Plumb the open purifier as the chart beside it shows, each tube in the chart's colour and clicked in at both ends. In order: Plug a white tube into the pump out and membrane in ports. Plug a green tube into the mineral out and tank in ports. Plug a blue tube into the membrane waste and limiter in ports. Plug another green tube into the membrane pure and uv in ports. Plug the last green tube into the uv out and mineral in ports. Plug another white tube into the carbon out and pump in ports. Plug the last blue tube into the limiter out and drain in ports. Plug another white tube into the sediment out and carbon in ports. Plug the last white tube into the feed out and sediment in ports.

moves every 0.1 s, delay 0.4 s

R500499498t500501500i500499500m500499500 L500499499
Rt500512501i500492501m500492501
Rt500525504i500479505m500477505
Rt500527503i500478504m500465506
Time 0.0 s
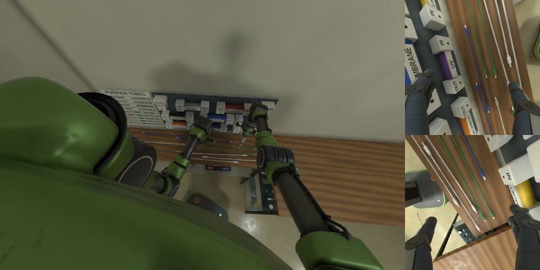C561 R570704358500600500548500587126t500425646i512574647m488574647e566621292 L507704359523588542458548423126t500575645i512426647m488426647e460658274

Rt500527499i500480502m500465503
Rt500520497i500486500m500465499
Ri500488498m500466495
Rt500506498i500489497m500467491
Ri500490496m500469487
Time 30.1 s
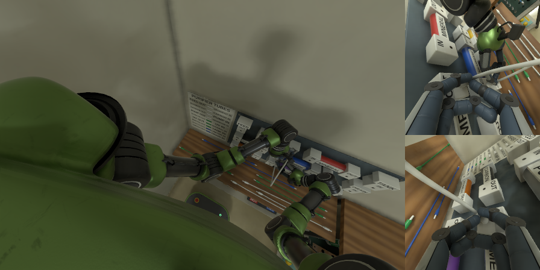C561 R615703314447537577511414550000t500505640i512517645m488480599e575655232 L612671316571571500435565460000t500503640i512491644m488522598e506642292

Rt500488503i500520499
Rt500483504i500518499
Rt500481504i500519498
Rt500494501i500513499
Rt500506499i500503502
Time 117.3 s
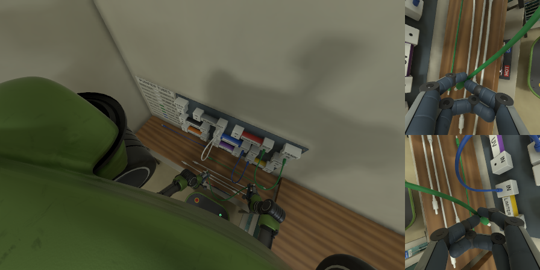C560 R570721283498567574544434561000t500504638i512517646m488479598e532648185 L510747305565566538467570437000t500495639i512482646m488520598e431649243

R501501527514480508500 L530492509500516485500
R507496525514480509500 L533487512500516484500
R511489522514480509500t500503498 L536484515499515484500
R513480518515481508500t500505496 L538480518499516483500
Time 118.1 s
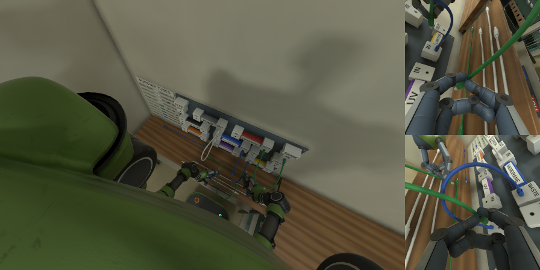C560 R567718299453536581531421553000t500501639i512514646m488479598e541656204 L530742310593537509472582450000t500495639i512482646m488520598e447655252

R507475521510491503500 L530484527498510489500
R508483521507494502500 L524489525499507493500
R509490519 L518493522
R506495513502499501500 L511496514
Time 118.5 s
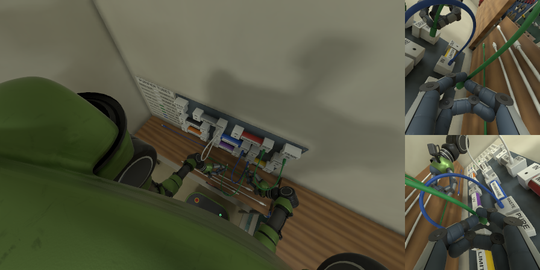C560 R569708304441522577528416546000t500503639i512515646m488479598e547657211 L541735316597522494478585451000t500495639i512482646m488520598e456658267

L505498507
R501498502
hold
hold
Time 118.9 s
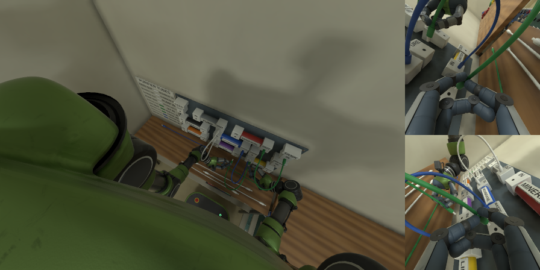C561 R571704310436516575528414542000t500504638i512516646m488479598e552658216 L547733323598515488481585451000t500495639i512482646m488520598e461658277

hold
hold
hold
R499500499
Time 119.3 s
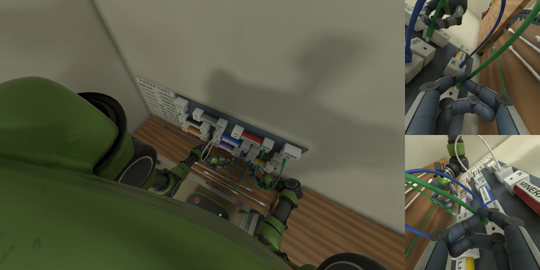C561 R572704310436516575528414542000t500504638i512516646m488479598e553658217 L548732324598515488481585452000t500495639i512482646m488520598e462658278

hold
hold
hold
hold
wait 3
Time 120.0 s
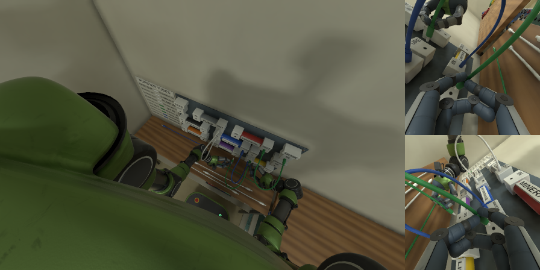C561 R572704310436516575528414542000t500504638i512517646m488479598e553658216 L548733324598516488481585452000t500495639i512482646m488520598e462658278

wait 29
Lt500500499
Lt500500497
Lt500499496
Lt500492492
Lt500485488
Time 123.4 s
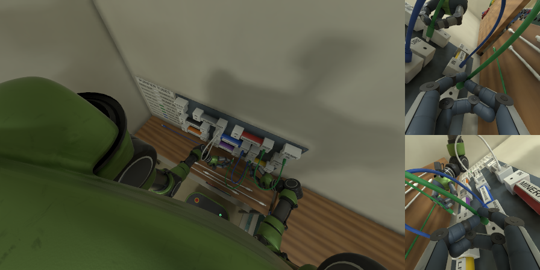C561 R572704310436516575528414542000t500504638i512517646m488479598e553658216 L548733324598516488481585452000t500495639i512483646m488520598e462658278

Lt500478486
hold
hold
Lt500492498
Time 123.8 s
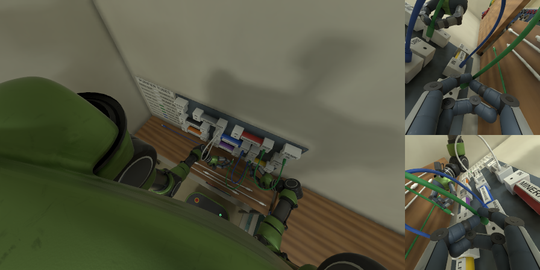C561 R572704310436516575528414542000t500504638i512517646m488479598e553658216 L548733324598516488481585452000t500502640i512491643m488522598e462658278

Lt500487495
Lt500483492
Lt500478487
Lt500477485
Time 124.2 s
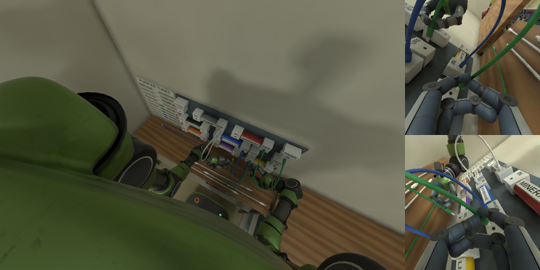C561 R572704310436516575528414542000t500504638i512517646m488479598e553658216 L548733324598516488481585452000t500500640i512489643m488521598e462658278

Li500522488
hold
hold
hold
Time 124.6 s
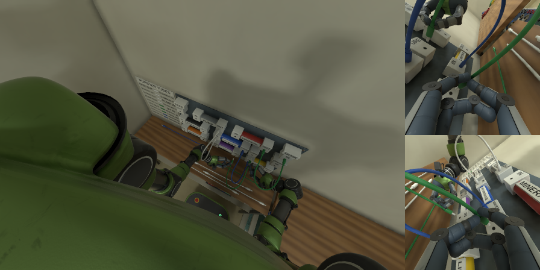C561 R572704310436516575528414542000t500504638i512517646m488479598e553658216 L548733324598516488481585452000t500498641i512487644m488520598e462658278

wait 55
R496498494500501500500 L495499494501499500500
R493498489499502500500 L492498490501498500500
R493498489499503500500 L492498489
hold
